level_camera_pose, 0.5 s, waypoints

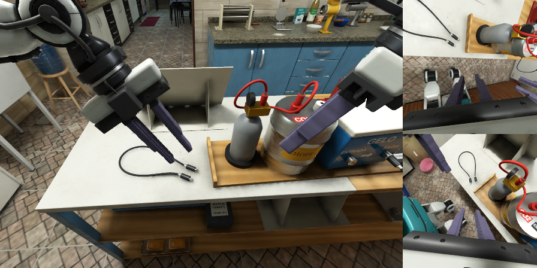R 168 229 221, -37 93 8, 66 20 72, 33. L -49 273 234, 49 87 -7, 83 -44 33, 33. Base. Head -5 44. Camera 526, 0 70 72, 100 0 0
R542557305463593508566520572033 L488568308549587493583456533033 B500500500 E500500

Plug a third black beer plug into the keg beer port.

B513501579 E501500
